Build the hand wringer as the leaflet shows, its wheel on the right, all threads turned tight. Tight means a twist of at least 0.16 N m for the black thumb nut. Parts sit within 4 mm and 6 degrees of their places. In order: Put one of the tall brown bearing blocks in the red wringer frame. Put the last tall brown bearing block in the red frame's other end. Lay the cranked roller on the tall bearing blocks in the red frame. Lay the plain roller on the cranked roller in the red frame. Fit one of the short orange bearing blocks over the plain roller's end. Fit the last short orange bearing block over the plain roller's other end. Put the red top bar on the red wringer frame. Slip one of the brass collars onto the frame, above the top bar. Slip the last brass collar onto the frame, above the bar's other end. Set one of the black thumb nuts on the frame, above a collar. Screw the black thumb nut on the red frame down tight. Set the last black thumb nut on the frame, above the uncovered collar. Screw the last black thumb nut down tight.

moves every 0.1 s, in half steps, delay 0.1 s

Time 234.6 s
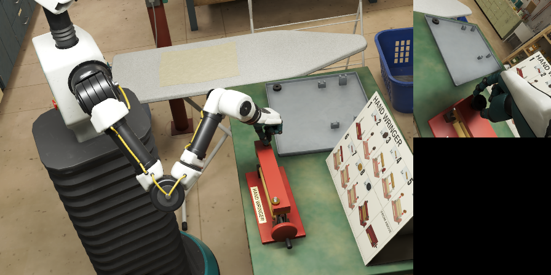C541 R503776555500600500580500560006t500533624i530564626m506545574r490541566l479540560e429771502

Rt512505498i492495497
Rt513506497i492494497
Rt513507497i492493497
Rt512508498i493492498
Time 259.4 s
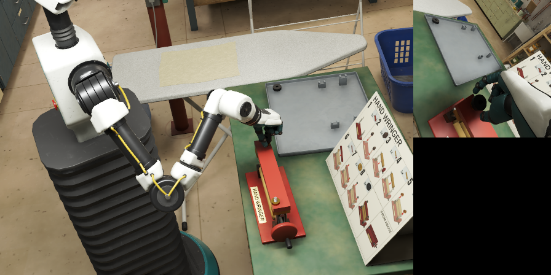C541 R503777555500600500580500560008t496531624i534565625m506545574r490541566l479540560e428772502

Rt509507500i494492499
Rt508505500
Rt509504499i494495498
Rt510504499i493496498
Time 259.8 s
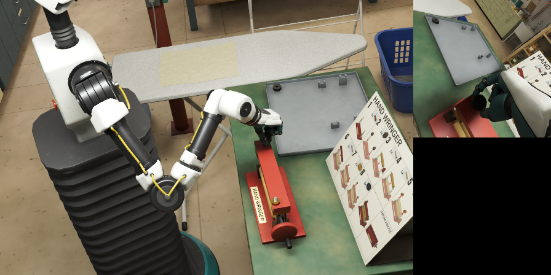C541 R503777555500600500580500560004t499534624i531562626m506545574r490541566l479540560e428772502

Rt512504498i492496497
Rt512505498i491495497
Rt513506498i492494498
Rt512508498i492493498
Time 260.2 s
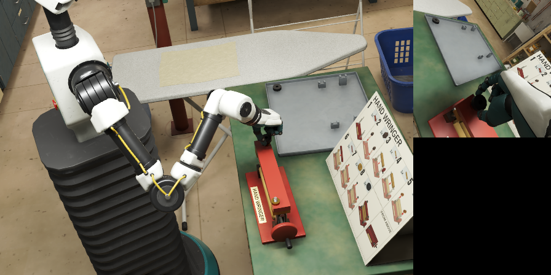C541 R503777555500600500580500560011t506529624i524567625m506545574r490541566l479540560e428772502

Rt511509497
Rt506499499i496501500
Rt503497499i498504500
Rt502496500i499506500
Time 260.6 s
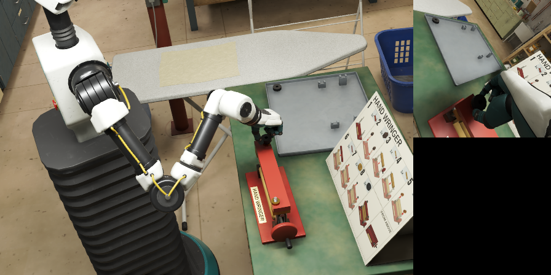C541 R503777554500600500580500560016t516526624i515570625m506545574r490541566l479540560e428772502

Rt498497500i502504500
Rt490499500i509501500
Rt483504500i516496500
Rt481508500i517492500
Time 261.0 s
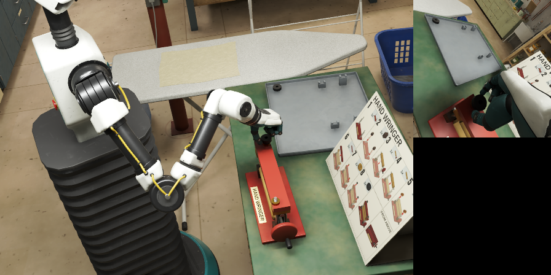C541 R503777555500600500580500560022t514523624i518574625m506545574r490541566l479540560e428772502

Rt488509500i511491500
Rt498510500i502490499
R499498502t506511499i495489498
Rt508511499i493490498
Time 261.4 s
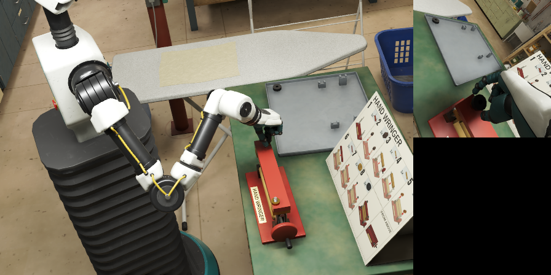C541 R503777555500600500580500560006t497533624i533563625m506545574r490541566l479540560e428772502

Rt509506500i495493499
Rt508505500i495494498
Rt510504500i495495498
Rt510504499i493495497
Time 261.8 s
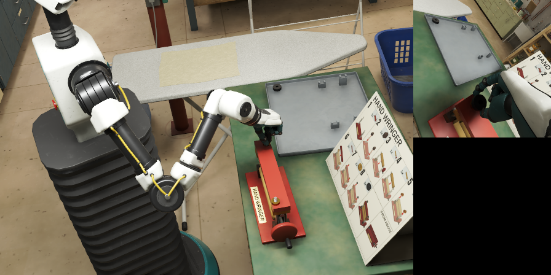C541 R503777555500600500580500560004t499534624i531562626m506545574r490541566l479540560e428772502

Rt511504499i493495498
Rt512505498i493494498
Rt511506498i493494498
Rt511508498i494493498
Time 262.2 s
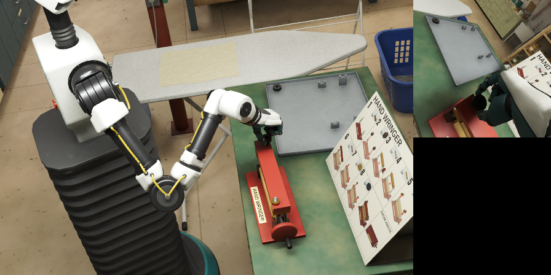C541 R503777555500600500580500560012t506529624i524567626m506545574r490541566l479540560e428772502

Ri495492498
Rt503498500i498503500
Rt501496500i500505500
Rt500496500i502505500
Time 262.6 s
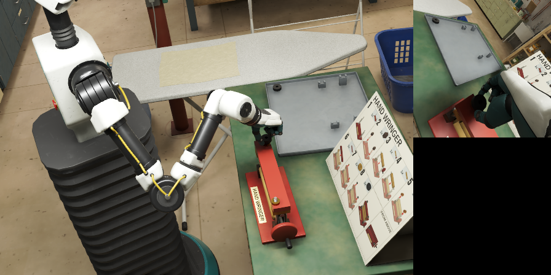C541 R503777554500600500580500560016t511526624i518570626m506545574r490541566l479540560e428772502

Rt495499500i506502500
Rt489503500i511497500
Rt486507500i513493500
Rt489509499i510491499
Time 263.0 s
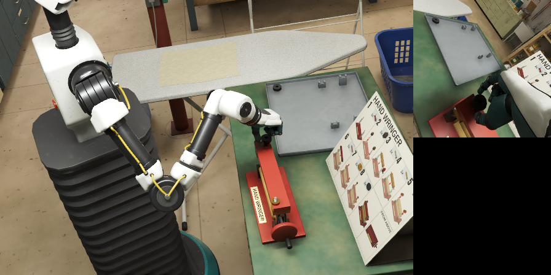C541 R503777555500600500580500560020t506524624i525573626m506545574r490541566l479540560e428772502

Rt496509499i503492499
Rt504510499i497491498
Rt508510499i493490498
Rt509506501
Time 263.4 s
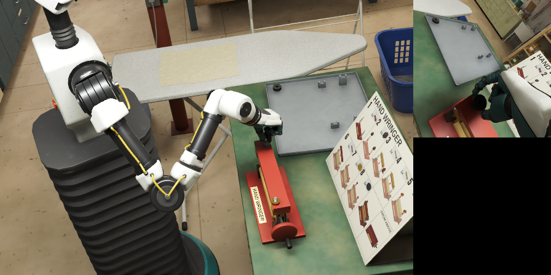C541 R503777555500600500580500560004t498535624i532562625m506545574r490541566l479540560e428772502

Rt508505500i495493499
Rt508505500i496494498
Ri496494498
Rt508505500
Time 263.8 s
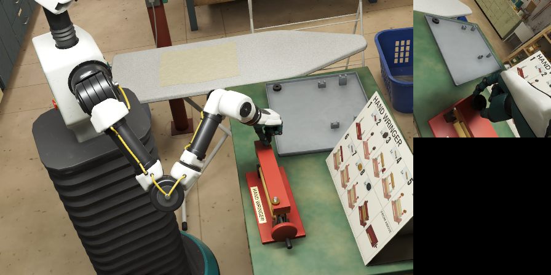C541 R503777555500600500580500560005t499534624i530563625m506545574r490541566l479540560e428772502

Ri496494498
Rt509505499i496494498
Ri496494498
hold
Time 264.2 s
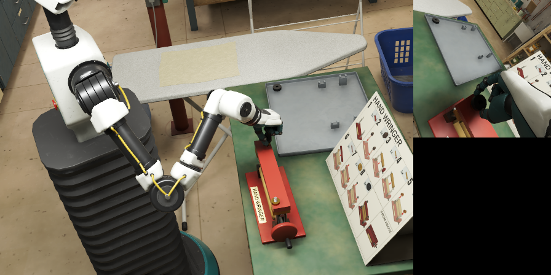C541 R503777555500600500580500560007t501532624i529564625m506545574r490541566l479540560e428772502

Rt500499500i500501500
Rt498497500i502503500
Rt497496500i503504500
Rt497498500i503502500
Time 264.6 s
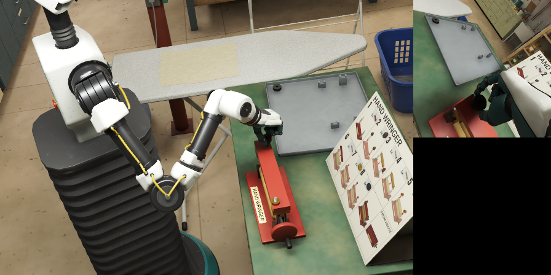C541 R503777555500600500580500560010t501530624i529566625m506545574r490541566l479540560e428772502

Rt496500500i503500500
Rt496503500i503498500
Ri503497500
Rt500504500i501496500
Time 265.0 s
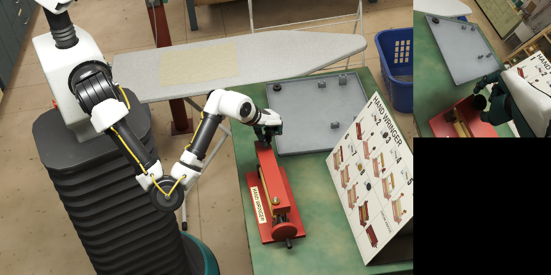C541 R503777554500600500580500560012t496529624i533567625m506545574r490541566l479540560e428772502

Rt505507500i497493499
Rt508510500i494490498
Rt508510500i493490498
Rt509506500i495493498
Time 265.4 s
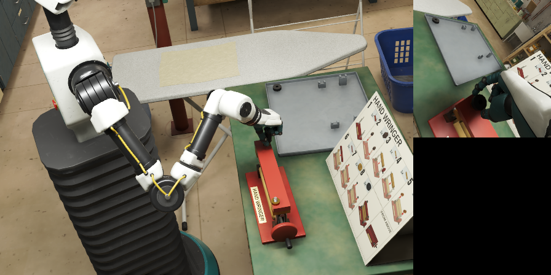C541 R503777555500600500580500560004t498534624i533562625m506545574r490541566l479540560e428772502

hold
hold
Rt508506500
Ri495493498
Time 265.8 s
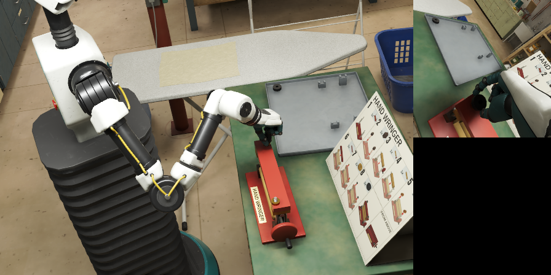C541 R503777554500600500580500560006t499533624i532563625m506545574r490541566l479540560e428772502

hold
hold
hold
hold
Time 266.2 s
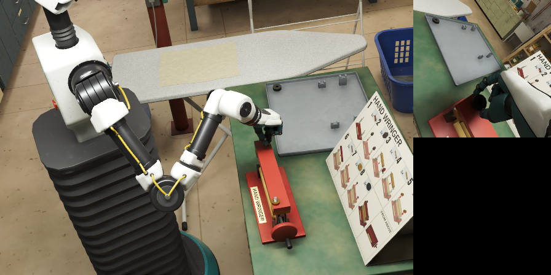C541 R503777555500600500580500560007t500533624i530564626m506545574r490541566l479540560e428772502

Rt503506499i498494498
Rt499501499i502499499
Rt496498500i504502500
Rt498496500i501504500
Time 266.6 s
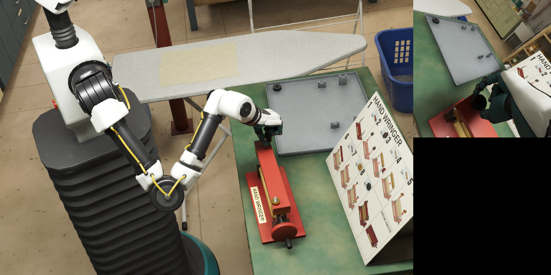C541 R503777555500600500580500560007t498532624i532564625m506545574r490541566l479540560e428772502

Rt505493500i495507500
Rt513492500i488508500
Rt516492500i484507500
Rt498501500i501499500
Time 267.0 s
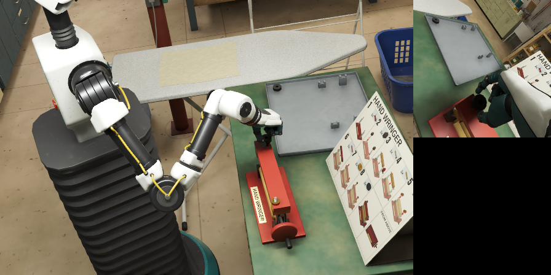C541 R503777554500600500580500560020t508524624i522573625m506545574r490541566l479540560e428772502

Rt502499500i498499500m500499500
Rt505497500i495499500r500499500l500499500
Ri491501500
Rt505507500i494498500
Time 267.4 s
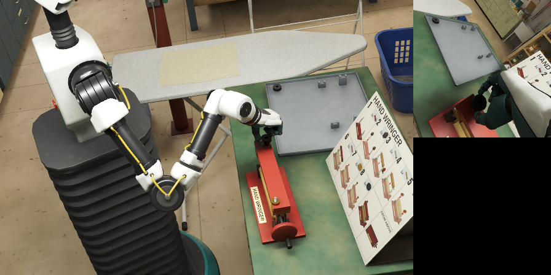C541 R503777555500600500580500560022t513521624i517573626m506544574r490541566l479539560e428772502

Rt502506500i498496500
Rt501506500i500495500
Rt501502499i500498499
Rt501507498i501494498m500500498r500500498l500500499
Rm500500497r500500497l500500497
Rm500500497
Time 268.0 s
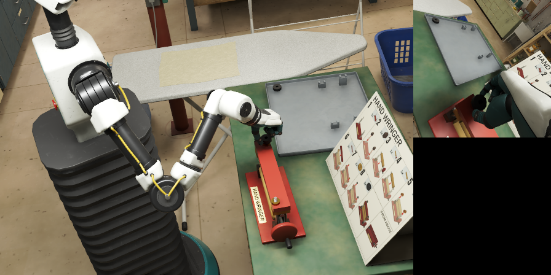C541 R503777554500600500580500560016t515526624i515571625m506544572r490540564l479539558e428772502

Rm500500497r500500497l501500497
Rm500500497r500500497l501501498
Rm500500497l500501498
hold
Rm500500498r500501498l500501498
hold
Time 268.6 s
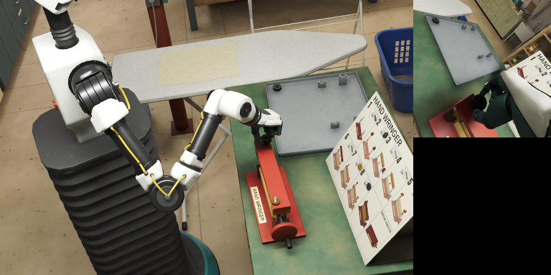C541 R503777554500600500580500560016t514526624i515571625m507544567r490541559l479541554e428772502

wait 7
Rt500502499i500498499m500500501r500500501l500500501
Rt500496500i500504500m500500502r500500502l500500502
Rt498496500i502505500m500500503r500500503
Rt492498500i509502500m500500503l500499502
Rt485503500i515497500m500500503r500500502l501499502
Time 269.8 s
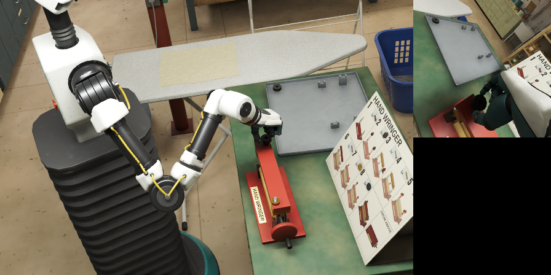C541 R503777555500600500580500560022t512523624i518575625m507544570r490541562l478541556e428772502

Rt482508500i516492500r500499502
Rt488510500i511491500m500500502
Rt496509500i503492500r500500502l500500501
Rt504509500i497492499
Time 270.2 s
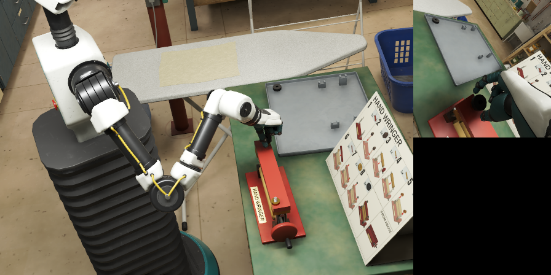C541 R503777555500600500580500560008t495531624i534565625m506544572r491540564l479540557e428772502

Rt507509500i495492499m500500501l500500501
Rt507505500i496495499
Rt507503500i496496499m500500501r500500501
Rt508501500i495497499l500500501
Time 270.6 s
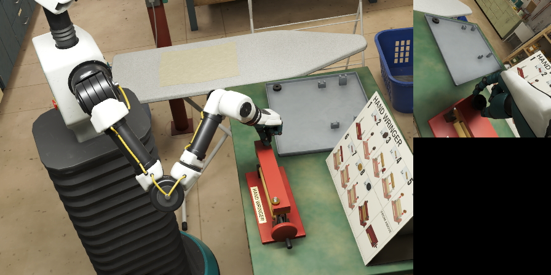C541 R503777555500600500580500560003t498535624i532563625m507544573r491541565l479540558e428772502

Rt509501499i493498498
Rt511501499i492499498m500500501
Rt512502499i491498499
Rt512503499i491497499
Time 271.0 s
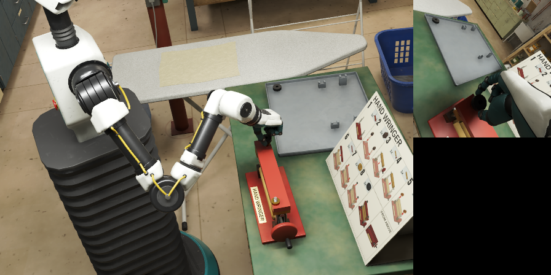C541 R503777555500600500580500560012t506529624i523568625m506544574r491541566l479540559e428772502

Rt511504499i492496499
Rt509506498
Rt505498500i497502500
Rt503495500i498505500
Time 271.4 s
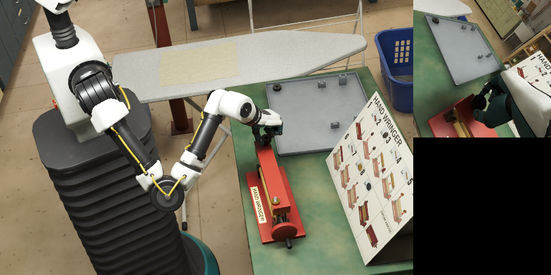C541 R503777554500600500580500560015t514526624i515570625m507544574r491541566l479540559e428772502

Rt502495500i499506500
Rt495497500i504504500
Rt487501500i513499500
Rt481507500i518493500
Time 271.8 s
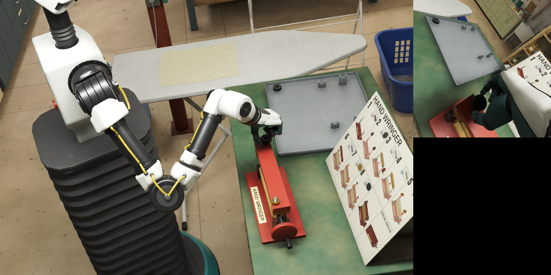C541 R502777555500600500580500560022t513522624i517575625m507544574r491541566l479540559e428772502

Rt483510499i516491500
Rt492510499i508491499
R499498502t501509499i500492499
Rt506509500i495492499
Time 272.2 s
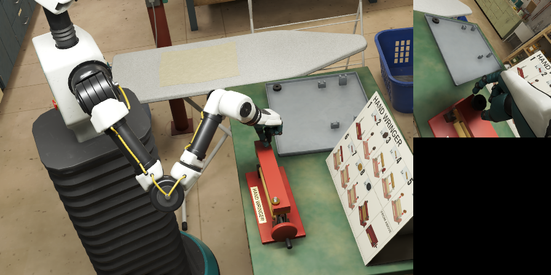C541 R503777554500600500580500560006t496533624i534564624m507544574r491541566l479540559e428772502

Rt507505501
Ri496496499
Rt506502500i495498499
Rt508501500i494499499
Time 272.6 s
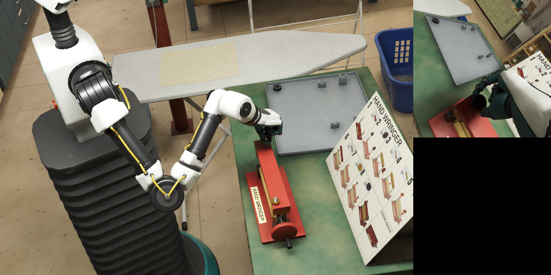C541 R503777555500600500580500560004t499535624i531563625m507544574r491541566l479540559e428772502

Rt510500499i492499499
Rt512500499i492499499
Rt512502499i491498499
Rt512504499i492497499
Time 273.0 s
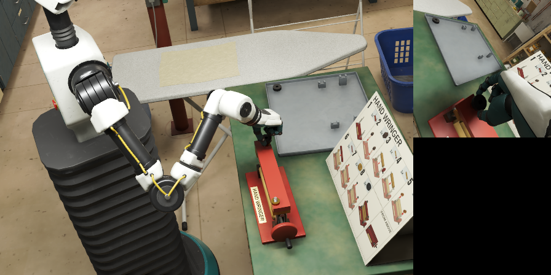C541 R503777555500600500580500560013t507528624i522568625m507544574r491541566l479540559e428772502

Rt511505499i494496499
Rt508498500i496502500
Rt506496500i497504500
Rt504495500i498506500
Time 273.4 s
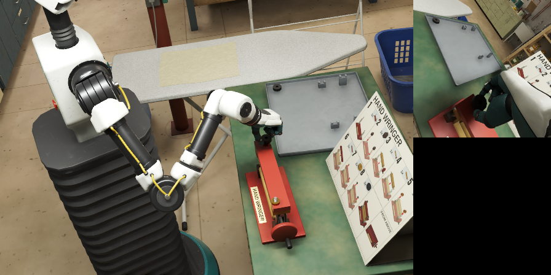C541 R503777555500600500580500560016t514526625i515570625m507544574r491541566l479540559e428772502

Rt498496500i501505500
Rt490499500i510501500
Rt482505500i516495500
Rt482509500i518491500
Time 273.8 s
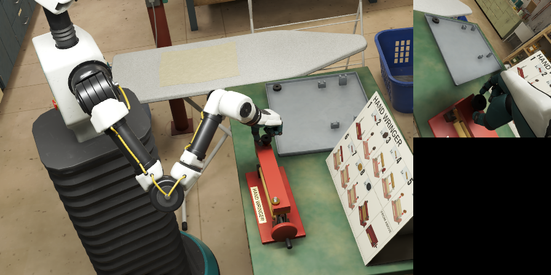C541 R503777554500600500580500560022t510522625i520575625m507544574r491541566l479540559e428772502

Rt488510499i511491499
Rt498510499i503492499
Rt504509500i496492499
Rt506508500i494492499
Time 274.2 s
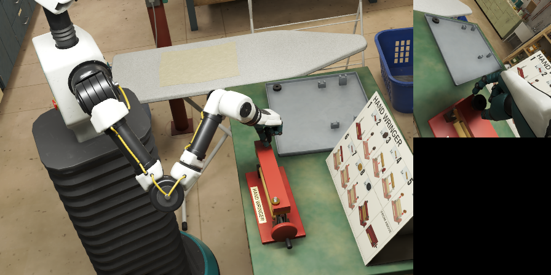C541 R503777555500600500580500560004t497534624i533563624m507544574r491541566l479540559e428772502

Rt506504500i496495499
Rt506502500i496497499
Rt508501500i495498499
Rt510500500i493499499
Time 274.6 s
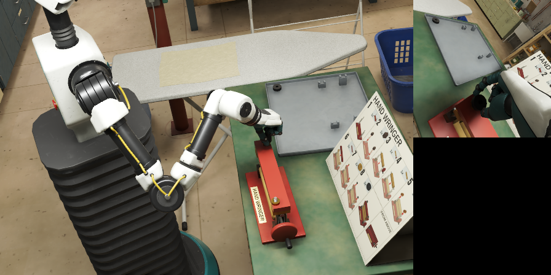C541 R503777555500600500580500560003t498535624i530563625m507544574r491541566l479540559e428772502

Rt512500500i492500499
Rt514500500i491499499
Rt515501500i491498499
Rt516502499i491497499
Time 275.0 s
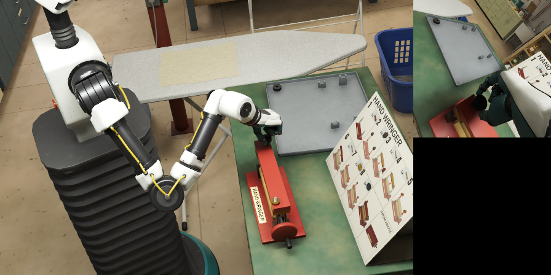C541 R502777555500600500580500560011t503530623i521568625m507544574r491541566l479540559e428772502

Rt515504499
Rt510495501i496503500
Rt508493501i498507500
Rt506493501i500507500
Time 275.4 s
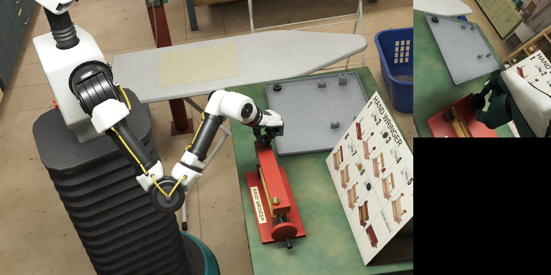C541 R503777554500600500580500560018t513525624i514571625m507544574r491541566l479540559e428772502

Rt496497500i507504500
Rt485502500i514498500
Rt481508500i518492500
Rt485510500i514490500
